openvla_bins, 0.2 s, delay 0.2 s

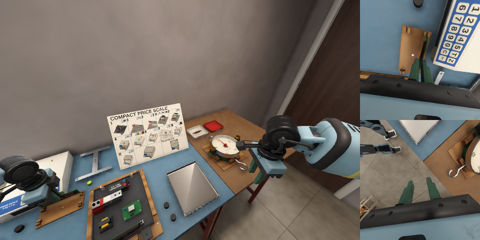R 276 205 448, -1 83 55, 2 -55 83, 33. L -510 318 501, -3 80 59, -47 -53 70, 7. Base. Camera 602, 0 -84 -55

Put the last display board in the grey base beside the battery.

128 128 128 128 128 128 76 138 122 130 128 160 150 0 128 128 128
